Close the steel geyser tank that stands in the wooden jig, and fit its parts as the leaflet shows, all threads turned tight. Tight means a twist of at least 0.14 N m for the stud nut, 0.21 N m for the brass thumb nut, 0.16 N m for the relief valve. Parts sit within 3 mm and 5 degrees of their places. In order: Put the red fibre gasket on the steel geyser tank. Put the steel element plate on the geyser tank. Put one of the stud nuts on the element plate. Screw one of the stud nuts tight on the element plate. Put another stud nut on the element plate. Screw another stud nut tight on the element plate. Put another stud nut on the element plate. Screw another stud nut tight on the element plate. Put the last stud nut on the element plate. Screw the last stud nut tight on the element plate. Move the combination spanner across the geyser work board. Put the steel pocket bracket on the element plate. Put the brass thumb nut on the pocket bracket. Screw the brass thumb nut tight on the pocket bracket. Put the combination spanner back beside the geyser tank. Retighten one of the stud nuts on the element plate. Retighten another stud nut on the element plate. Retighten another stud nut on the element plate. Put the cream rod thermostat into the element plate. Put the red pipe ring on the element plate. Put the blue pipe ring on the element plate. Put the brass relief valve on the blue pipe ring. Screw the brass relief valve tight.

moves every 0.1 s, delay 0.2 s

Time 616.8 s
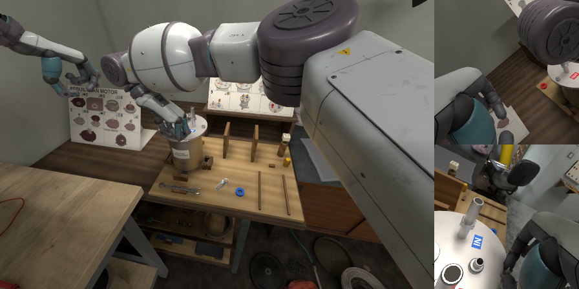C540 R465588362500600500590500456003t522538634i528567636m509556578e532513317 L398551371500600500463500407011t524464633i526420635m509446593e332534256 E511540

Rt501494500i499508500m500499503
Rt501493500i498514499m500498508
Rt502497500i499510500m500498509
Rt501502500m500499509
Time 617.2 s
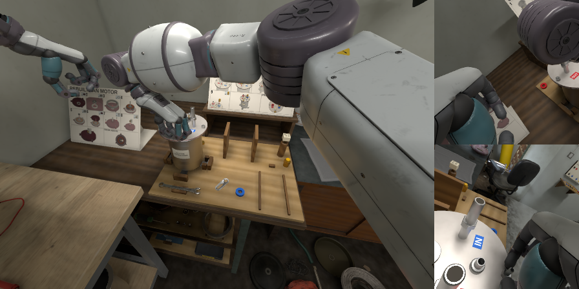C540 R465588362500600500590500456013t523531634i526576635m509555582e532514317 L398551370500600500463500407011t524464633i526420635m509446593e332534255 E511540

Rt501504500m500501506
Rt500504500m500501504
Rt500503500
Rm500500502
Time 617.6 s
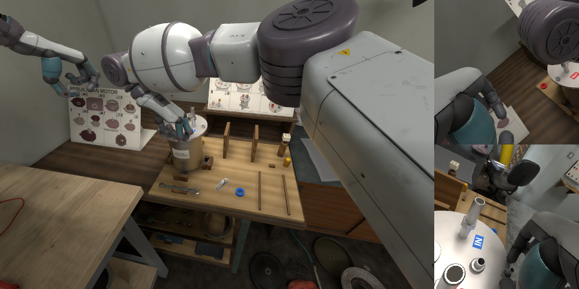C540 R465588362500600500590500456013t524534634i526581636m509554591e532514317 L398551370500600500463500407011t524464633i526420635m509446593e332534255 E511540

Rm500500501
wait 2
R500500500500497500500
R500500500500492500500
R500499500500488500500e504498500
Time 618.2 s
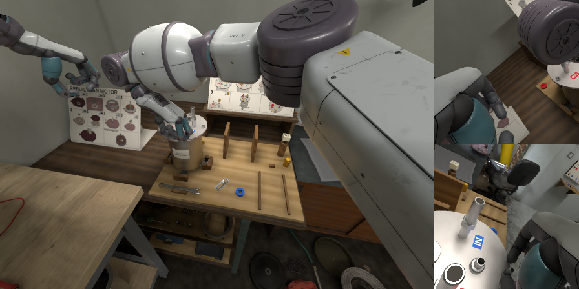C540 R465588362500600500590500456011t524536634i526581636m509554593e532514317 L398551370500600500463500407011t524464633i526420635m509446593e332534255 E511540

R501499500500485500500e507500501
R501500501500483500500
R500500501500482500500e511502501
R500499500501482500500e512506503
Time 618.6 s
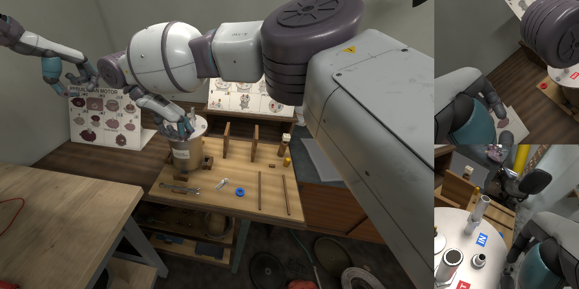C540 R465588362500600499597500474011t524536634i526581636m509554593e534513317 L398551370500600500463500407011t524464633i526420635m509446593e332534256 E511540

R501501500501482500500
R501501500500482500500
R500500500500482500500e513501501
R500500500500483500500e514509503
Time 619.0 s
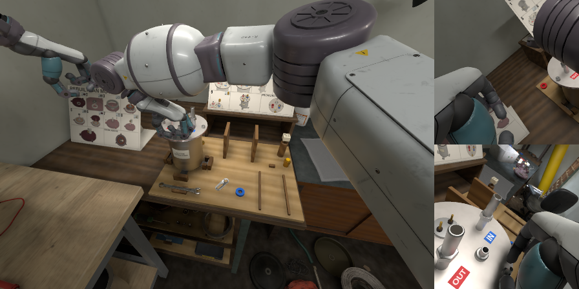C540 R465588362500600500600500501011t524536634i526581636m509554593e539513318 L398552370500600500463500407011t524464633i526420635m509446593e332534255 E511540

R501500501500483500500
R501500501500482500500
R501499501501482500500
R500500500501482500500
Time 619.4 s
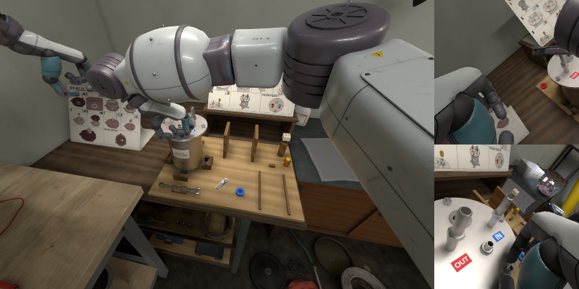C540 R466588362500600499596500526011t524536634i526581636m509554593e544513318 L398551370500600500463500407011t524464633i526420635m509446593e332534255 E511540

R500500500500482501500e518503501
R501500500500483501500e520512503
R501501501500483500500
R501500501500485500500e515502500
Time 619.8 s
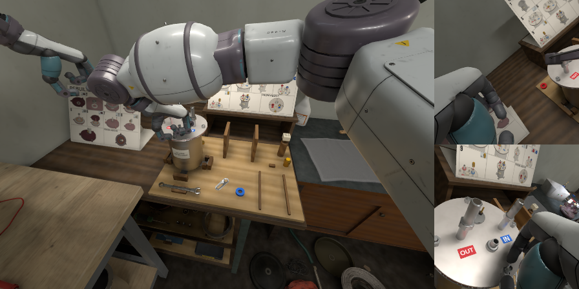C540 R466588363500600500588500548011t524536634i526581636m509554593e549513318 L398551370500600500463500407011t524464633i526420635m509446593e332534256 E511540

R500499500500487500500
R500500500500489500500
R500499500500491500500
R500500500500495501500
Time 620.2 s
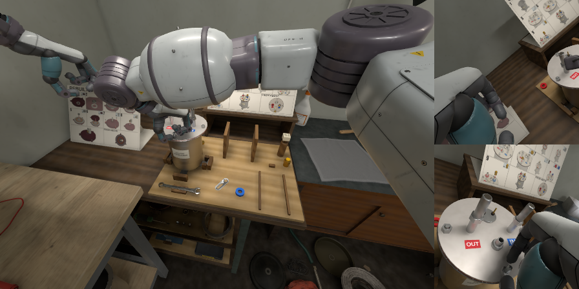C540 R466588363500600499573500568011t524536634i526581636m509554593e556514318 L398551370500600500463500407011t524464633i526420635m509446593e332534255 E511540

hold
hold
hold
R501501502501499499500t500502500i500497500e500504501
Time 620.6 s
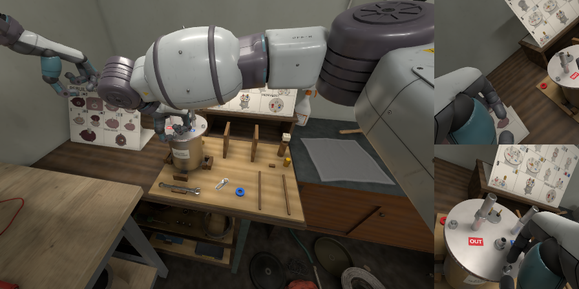C540 R466588363500600499569501573011t524536634i526581636m509554593e557514318 L398551370500600500463500407011t524464633i526420635m509446593e332534255 E511540

R501502504t500504500i500495500e502510502
Ri501495500
R500501502t500500499i501495500
Rt500498500i500495500
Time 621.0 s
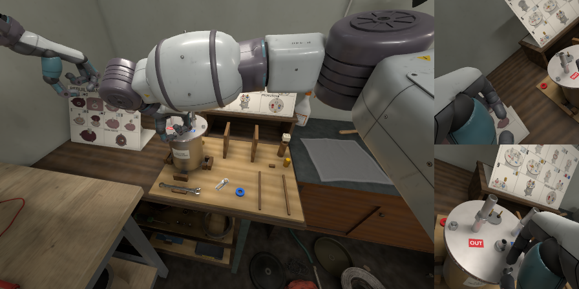C540 R466589364500600500568500574007t524538634i526576636m509554593e558517319 L398552371500600500463500407011t524464633i526420635m509446593e332534256 E511540

Ri500495500
Ri501495500
Ri501495500
Rt500502500i500497500
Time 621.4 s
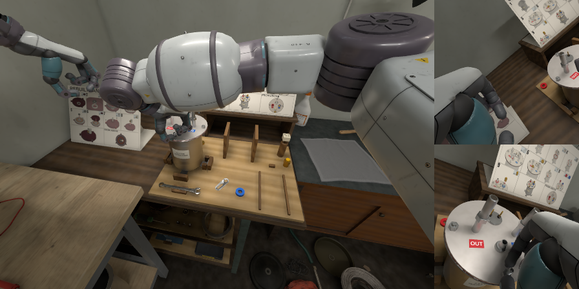C540 R466588364500600500568500573006t524536634i527571636m509554593e558517319 L398552370500600500463500407011t524464633i526420635m509446593e332534256 E511540

Rt501506498i500497498m500500499
Rt501511496i501494495m500500496
Rt502512495i502492494
Rt502510496i502493496m500500496
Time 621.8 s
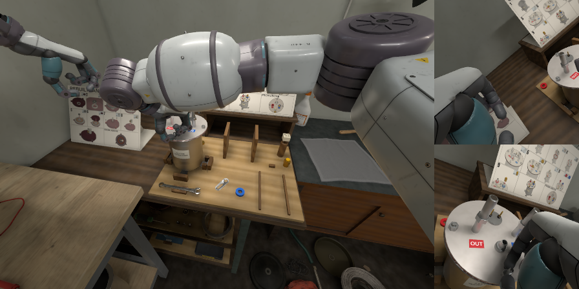C540 R466588364500600500568500573002t524538633i528567635m509554591e558517319 L398551371500600500463500407011t524464633i526420635m509446593e332534256 E511540

Rt502512496i502491495m500500496
Rt501513495i501490495m500500496
Rt501514495i501489494m500500496
Rt502514494m500500496
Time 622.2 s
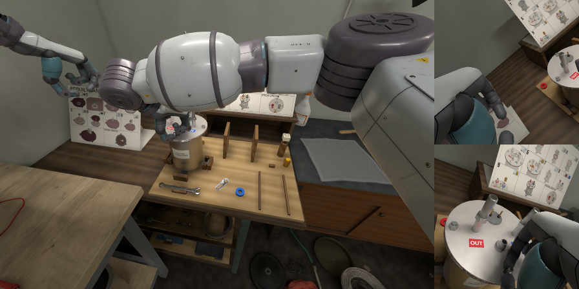C540 R466588364500600500568499574001t524539633i528567635m509555586e558517319 L398551371500600500463500407011t524464633i526420635m509446593e332534256 E511540

R500501500i502488493
hold
Rt503515493i503487492m500501498
hold
Rt502517493i503486492
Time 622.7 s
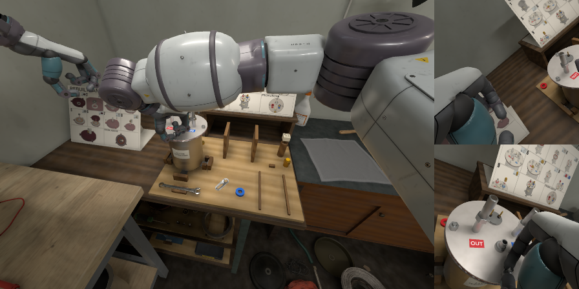C540 R466588364500600500568499574002t524539633i527567635m509555581e558517319 L398552371500600500463500407011t524464633i526420635m509446593e332534256 E511540

hold
R500501500500501500500t502517492i503485491m500500499
R500502500500507500500
R500502499500514500500
R500502499500517500500
R500502499500517500500
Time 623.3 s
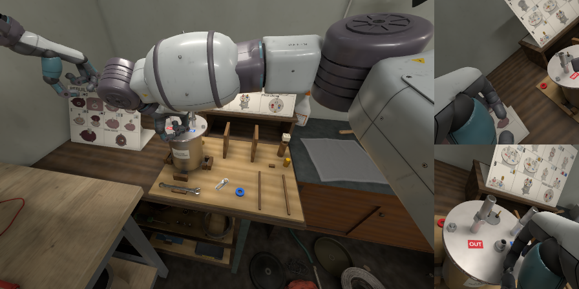C540 R466588364500600501575500567002t523540634i528567636m509556579e555518319 L398551371500600500463500407011t524464633i526420635m509446593e332534256 E511540

R500502499499517500500
R500502499499517500500
R500502499500518500500
R500502499500518500500t506517492m500500499e486503501
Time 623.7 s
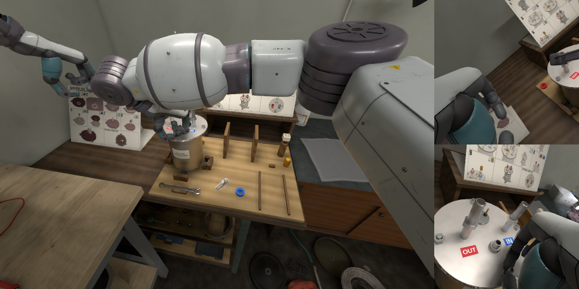C540 R466588363500600500588500547001t521540634i528567636m509556579e550520320 L398552371500600500463500407011t524464633i526420635m509446593e332534256 E511540

R500502499500517500500e486496499
R500502499499517499500e485492498
R500502500499518499500e484489497 Le500497499
R499502500500518500500e484490497
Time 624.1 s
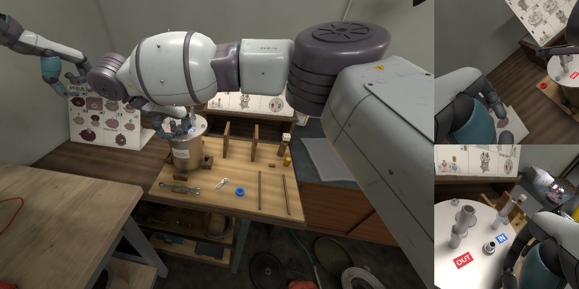C540 R466588363500600500597500523001t520540634i529567635m509556579e544519319 L398551371500600500463500407011t524464633i526420635m509446593e332534256 E511540

R499502500500517500500e486491497
R499502501500517500500e485494498
R499502501499517500500e485495498
R499502501499517500500t508517492e486496498
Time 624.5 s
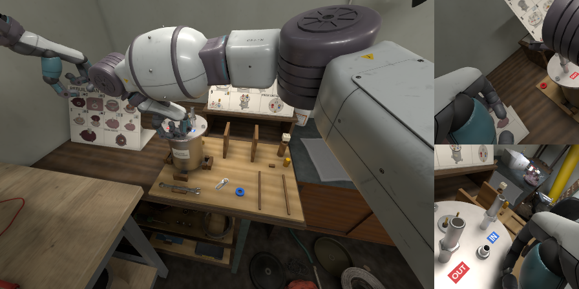C540 R466588362500600501600500499000t520540633i529566635m509556579e538515318 L398551371500600500463500407011t524464633i526420635m509446593e332534256 E511540

R499502501500517500500e488496498
R499502501500517500500
R499502502500511500500
hold
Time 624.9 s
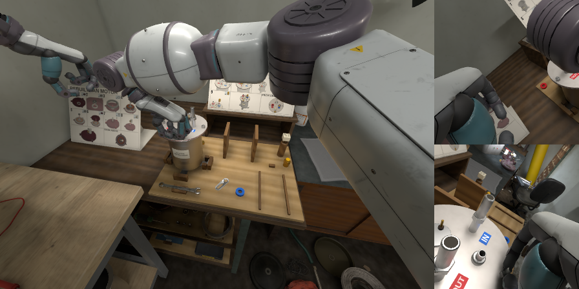C540 R465588362500600501597500478000t520540633i529566635m509556579e535513317 L398551370500600500463500407011t524464633i526420635m509446593e332534256 E511540

R500502502
R500502502499501500500
Rt510517492i502487492e498498499
hold
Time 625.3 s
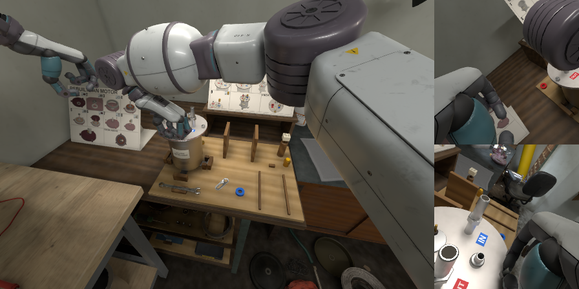C540 R465588362500600501596500472000t520540633i529566635m509556579e534514317 L398551370500600500463500407011t524464633i526420635m509446593e332534256 E511540

hold
R500502502500508499500e496501499
R500502502500515499500
R500502502500513500500e494501500
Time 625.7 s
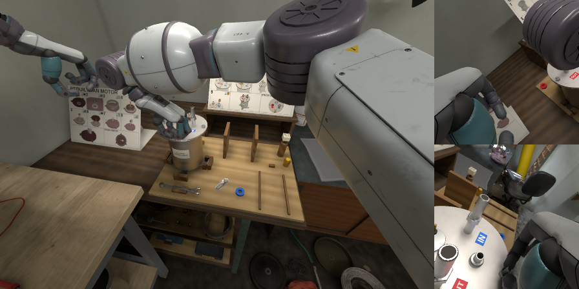C540 R465588362500600500595500468000t521540634i528566635m509556579e533513317 L398551371500600500463500407011t524464633i526420635m509446593e332534256 E511540

hold
hold
hold
R500501501500500500500
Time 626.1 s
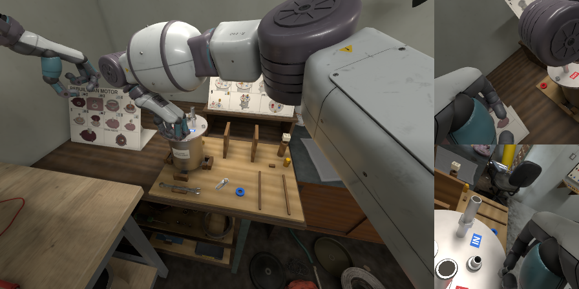C540 R465588361500600500591500458000t521541634i528566635m509556579e532513317 L398551370500600500463500407011t524464633i526420635m509446593e332534256 E511540

hold
hold
hold
Rt506514493i502489494
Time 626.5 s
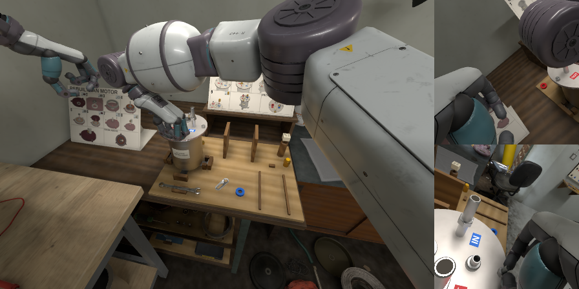C540 R464588361500600500591500458000t522541634i528566635m509556579e532513317 L398551370500600500463500407011t524464633i526420635m509446593e332534256 E511540

R502501503t503506497i501495497
R503501504t500499500i500501500
hold
R502501504
Rt501499500i500501500
R501501501t501498500i500503500
Rt502494500i499508500m500499503
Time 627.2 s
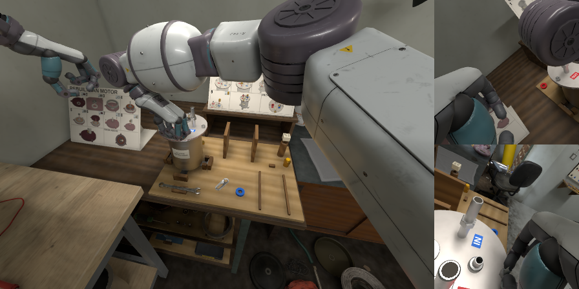C540 R465588361500600500591500458002t522539634i528568635m509556579e532513317 L398551370500600500463500407011t524464633i526420635m509446593e332534255 E511540

Rt502491501i498513500m500500507
Rt502493499i498509500m500500507
Rt501499499i499504500m500500508
Rt500504499m500500507
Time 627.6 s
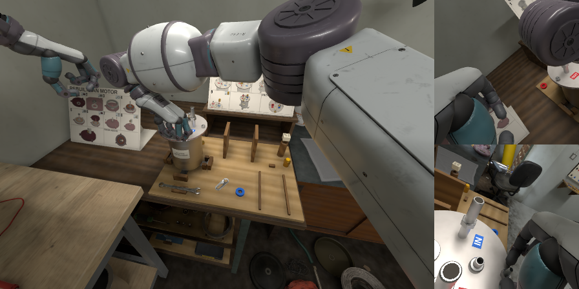C540 R465588362500600500591500458017t524530634i526580635m509555585e532513317 L398551370500600500463500407011t524464633i526420635m509446593e332534255 E511540

Rt500505500m500499505
Rt500504500m500500503
hold
hold
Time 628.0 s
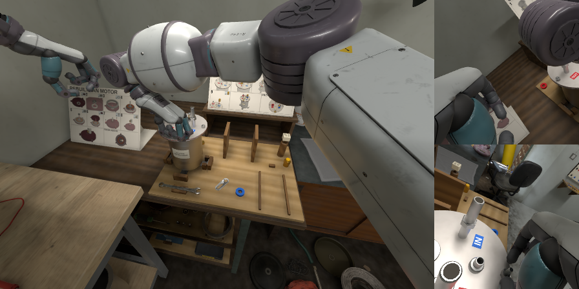C540 R465588362500600500591500458012t524535633i526580635m509554592e532513317 L398551370500600500463500407011t524464633i526420635m509446593e332534256 E511540

R500500500499496500500
R500500500499491500500
R500500500500487500500e504500501
R501500500500485500500
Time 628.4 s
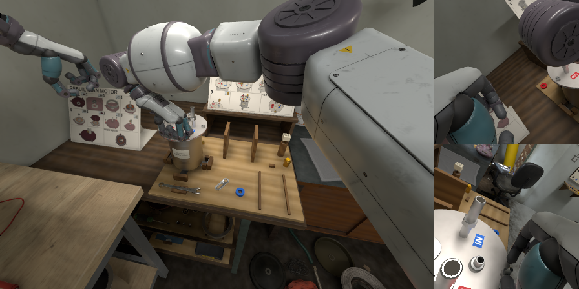C540 R465588362500600499592500461011t524536633i526580635m509555592e532513317 L398551370500600500463500407011t524464633i526420635m509446593e332534255 E511540

R501500500500483500500e509500501
R500499501501482500500e510503502
R500500501501482500500e511506503
R501500500500483500500
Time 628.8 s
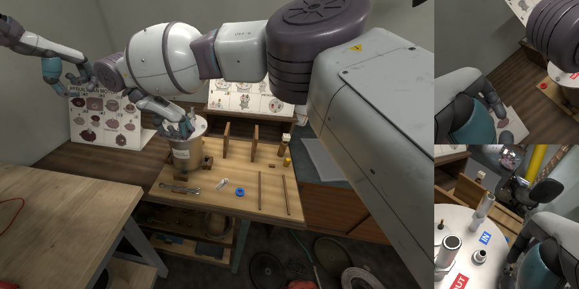C540 R465588362500600499599500483011t524536633i526580635m509555592e535512317 L398551370500600500463500407011t524464633i526420635m509446593e332534255 E511540

R501500500500482500500
R500500500500482500500e511503502
R500500500500482500500e514508503
R501501500500483500500
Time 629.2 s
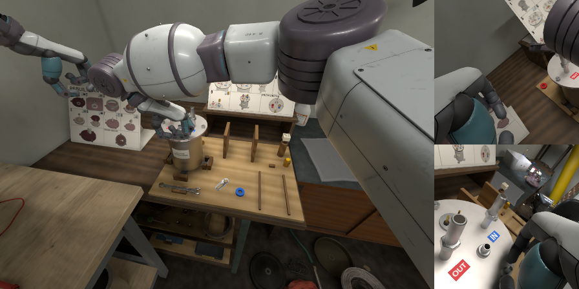C540 R466588362500600500599500513011t524536633i526580635m509555592e540513318 L398551371500600500463500407011t524464633i526420635m509446593e332534256 E511540

R501500501501483500500
R501499501500482500500
R500499500500482500500e514498500
R501500500500482500500e517507502
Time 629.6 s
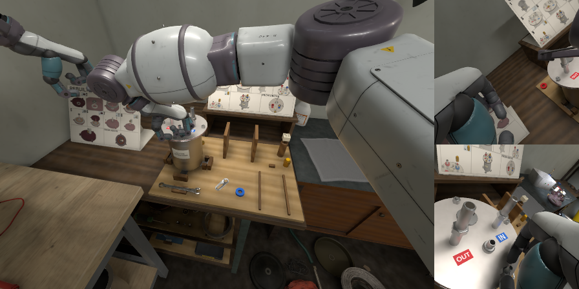C540 R466588362500600500594500535011t524536633i526580635m509555592e544513318 L398552370500600500463500407011t524464633i526420635m509446593e332534255 E511540

R501501501500483500500e518513503
R501500501500484500500
R501500501500486500500
R500499500501487501500
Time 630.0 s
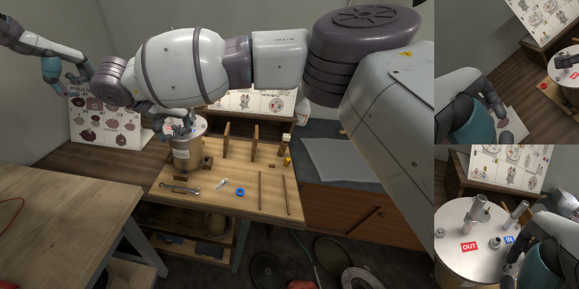C540 R466588362501600499580499560011t524536633i526580635m509555592e552515318 L398551370500600500463500407011t524464633i526420635m509446593e332534255 E511540

R500500500500490501500
R500500500500492500500
hold
hold
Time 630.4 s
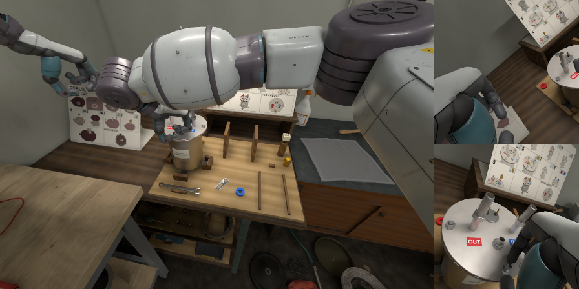C540 R466588363501600500569500572011t524536633i526580635m509555592e557514318 L398551370500600500463500407011t524464633i526420635m509446593e332534256 E511540

hold
hold
R500500502500499501500i500498500e505506501
R501501505t500503500i501495500e505511502
Rt500503500e504511502
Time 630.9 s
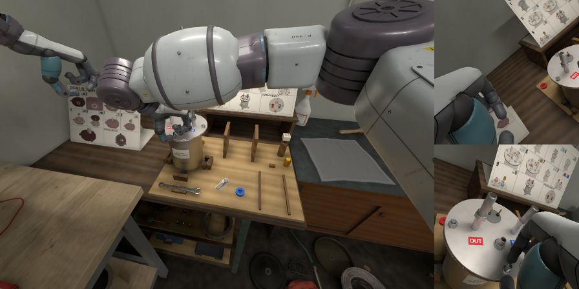C540 R466588363501600500568499573011t524536633i526580635m509555592e557514318 L398551370500600500463500407011t524464633i526420635m509446593e332534255 E511540

Rt500504500i501495500
Rt500498500i500495500
Ri500495500
Ri500495500
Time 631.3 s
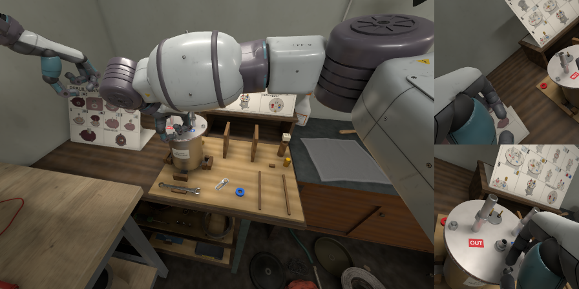C540 R466588364500600500568500574006t524538634i527574635m509555592e558517319 L398551370500600500463500407011t524464633i526420635m509446593e332534255 E511540

Ri500495500
Ri500495500
Rt501505499i501497498m500500499
Rt501511496i502493495m500500496
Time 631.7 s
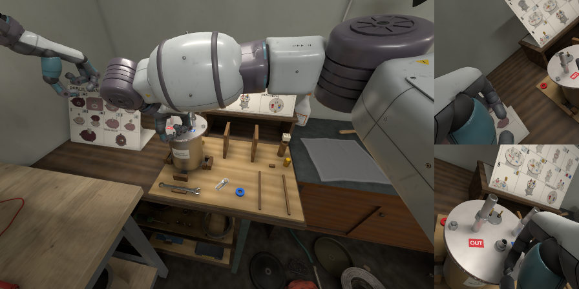C540 R466588364500600500568500574005t524535633i527567636m509555592e558517319 L398551370500600500463500407011t524464633i526420635m509446593e332534255 E511540

R499500500t502516494i503488492
Rt501515493i502487492m500500496
Rt502517493i503485491m500500496
Rm500500496
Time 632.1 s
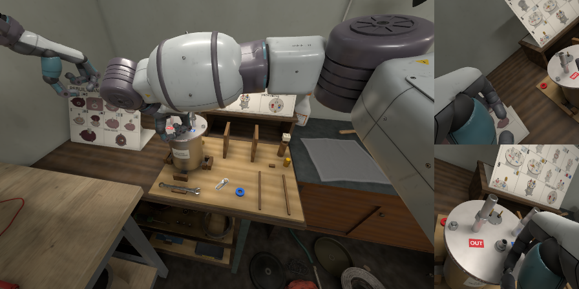C540 R466588364500600500568500574002t524538633i528567635m509555589e558517319 L398551370500600500463500407011t524464633i526420635m509446593e332534256 E511540

Rm500500496
R500501501500501500500m500500496
R500501500500507500500
R500501500500513500500m500500496
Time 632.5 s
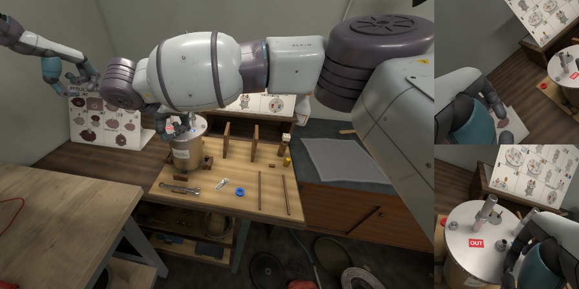C540 R466588364500600500568500573001t524539633i528567636m509555583e558517319 L398551370500600500463500407011t524464633i526420635m509446593e332534256 E511540

R500501499500517500500
R500501499500517500500
R500501499499517500500
R500501499499517500500
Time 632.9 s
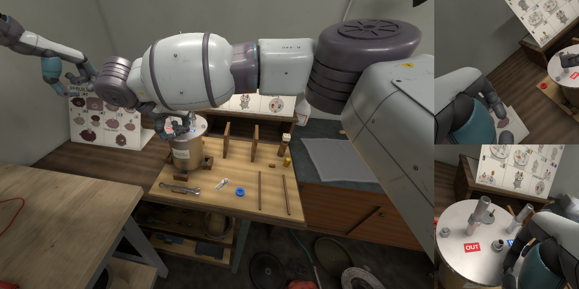C540 R466588363500600501582500557002t522539633i529567636m509555579e553519319 L398551370500600500463500407011t524464633i526420635m509446593e332534256 E511540

R500501499500517500500
R500501499500518500500t506517492m500501500e487502500
R500501499500518500500e485495499
R500501500500517499500e485491498
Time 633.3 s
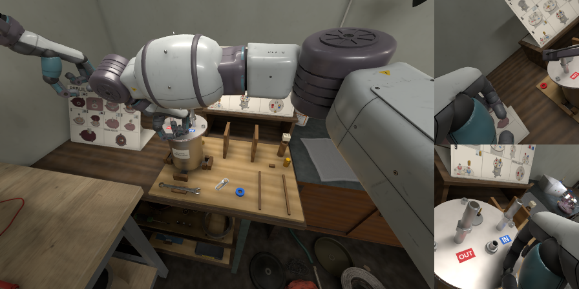C540 R466588363499600500594501535001t521539634i529566636m509555579e548521320 L398552371500600500463500407011t524464633i526420635m509446593e332534256 E511540

R499501500500517499500e484490497 Le500502500
R499501501500517500500e485489497
R499501501499517500500e486491497
R499501501499517500500e486492497
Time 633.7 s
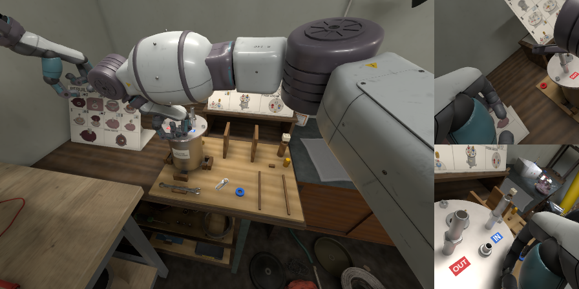C540 R466588363500600501599500511001t521540633i529566635m509556579e542517319 L398551370500600500463500407011t524464633i526420635m509446593e332534256 E511540

R499501501500517500500e488493497
R499501501500517500500t508517492i502486492e487495498
R499502502500518500500e489498498
R499502502499517500500e489498498
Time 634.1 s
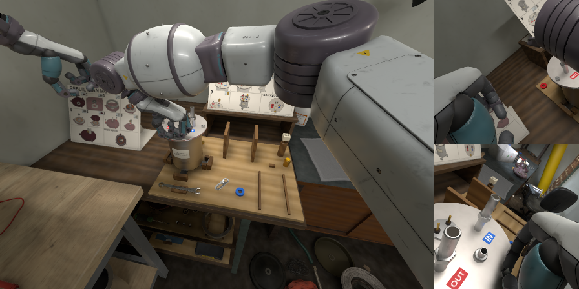C540 R466588362500600501599500487001t520540633i528566635m509556579e537514318 L398551370500600500463500407011t524464633i526420635m509446593e332534256 E511540

R500502502499511500500
hold
hold
hold
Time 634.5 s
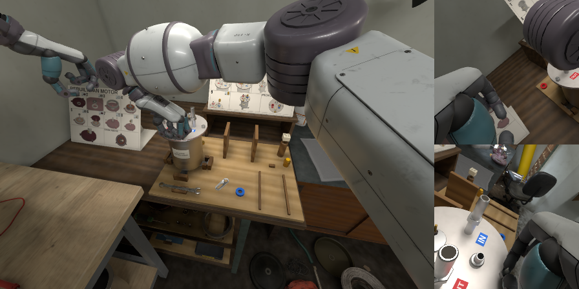C540 R465588362500600500596500472001t520540633i528566636m509556579e534513317 L398551371500600500463500407011t524464633i526420635m509446593e332534256 E511540

R500502502500508500500e495501500
R500502501500515500500t509517492
R500502501500512500500e495501500
hold
